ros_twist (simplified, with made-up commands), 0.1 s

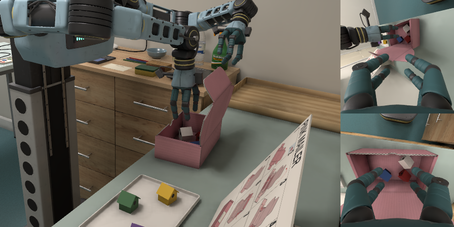R 452 45 912, 10 2 -100, -15 99 0, 58, tips 19 -37 131, 19 37 131, -19 37 131, -19 -37 131. L 492 244 1050, 7 -76 -64, 11 65 -76, 33, tips 18 24 131, 19 -25 131, -19 -24 131, -19 24 131. Base. Camera 875 -834 1313, -44 81 -39, 87 49 5

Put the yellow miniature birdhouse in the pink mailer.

right_twist: {linear: {x: 0.055, y: -0.256, z: -0.002}, angular: {x: -0.08, y: -0.01, z: 0.27}}
right_gripper: {position: 0.057}
right_thumb: {thumb_x: 0.000, thumb_y: 0.000, thumb_z: 0.000}
right_index: {index_x: 0.000, index_y: 0.000, index_z: 0.000}
right_middle: {middle_x: 0.000, middle_y: 0.000, middle_z: 0.000}
right_ring: {ring_x: 0.000, ring_y: 0.000, ring_z: 0.000}
left_twist: {linear: {x: 0.000, y: 0.000, z: 0.000}, angular: {x: 0.00, y: 0.00, z: 0.00}}
left_gripper: {position: 0.033}
left_thumb: {thumb_x: 0.000, thumb_y: 0.000, thumb_z: 0.000}
left_index: {index_x: 0.000, index_y: 0.000, index_z: 0.000}
left_middle: {middle_x: 0.000, middle_y: 0.000, middle_z: 0.000}
left_ring: {ring_x: 0.000, ring_y: 0.000, ring_z: 0.000}
cmd_vel: {linear: {x: 0.000, y: 0.000}, angular: {z: 0.00}}
